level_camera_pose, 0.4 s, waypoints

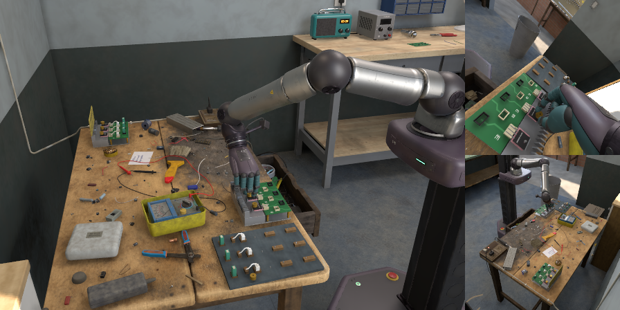R 44 655 1032, 0 100 0, 36 0 -93, 0, tips 8 38 124, 24 55 126, 7 45 70, -10 41 62, -22 41 55. Base. Camera 714, 0 46 89, 100 1 0
R511664508500600500536500407000t500500500i500500500m500500500r500500500l500500500 B500500500

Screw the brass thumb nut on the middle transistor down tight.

Rt510508496i495490495r500500499
